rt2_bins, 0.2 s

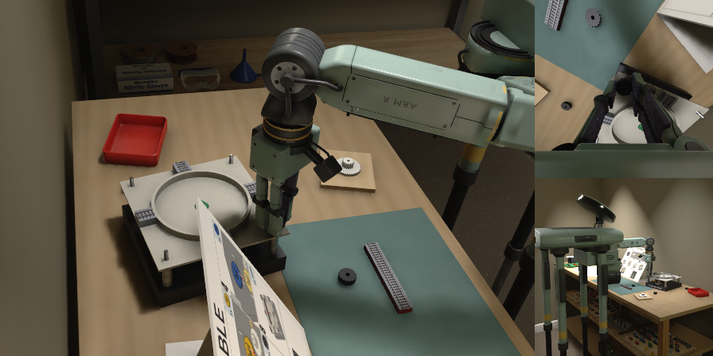R 663 174 110, 0 0 -100, 83 56 0, 24. Base. Camera 883 787 703, -24 -74 -63, -97 25 7

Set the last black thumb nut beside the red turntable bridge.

0 128 128 134 128 128 128 255 128 128 128
